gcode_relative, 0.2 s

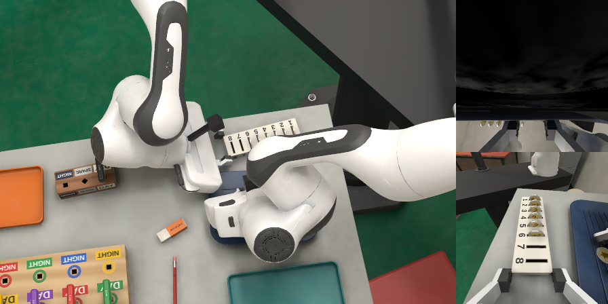R 539 24 22, -76 38 -53, 44 90 0, 49. L 558 139 21, -33 -58 -74, 87 -49 0, 31. Camera 938 588 1465, -25 -34 -90, -75 66 -4

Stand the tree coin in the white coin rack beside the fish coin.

T1 G91 G1 X0.0 Y0.0 Z0.0 A0.0 B0.0 C0.0 S41.3
T2 G91 G1 X-0.2 Y-0.4 Z0.1 A-0.1 B-0.4 C0.0 S22.8
